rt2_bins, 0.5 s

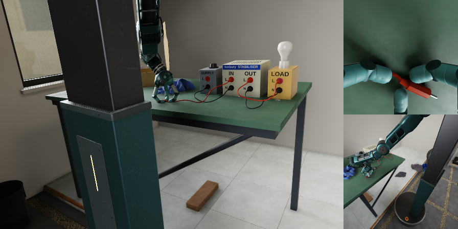R 423 308 0, 6 -1 -100, -18 98 -2, 26, tips 0 -21 136, 18 11 136, -19 11 136. Base. Camera -435 -523 305, 70 65 -30, 66 -74 -8

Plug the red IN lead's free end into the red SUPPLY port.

0 128 128 128 128 128 128 222 128 128 128 125 127 128 131 127 128 128 128 128
